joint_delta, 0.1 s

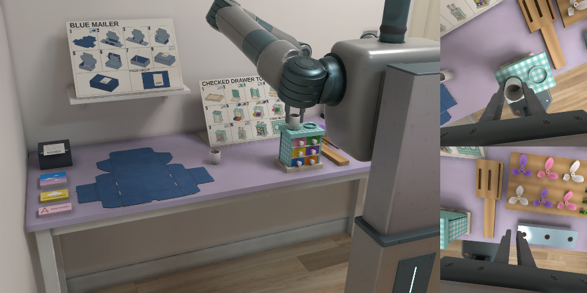R joints 83 55 -80 110 -93 95 54, 570 -323 216, 0 0 -100, 0 -100 0, 14. L joints 109 13 -117 107 -77 64 -108, 522 0 199, -2 0 -100, -26 -97 1, 42. Torso joints 763. Base. Camera -884 782 762, 87 -30 -39, -32 -95 1

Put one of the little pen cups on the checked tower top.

R500499500499500500499500 L495499496499494497502494 B500500500
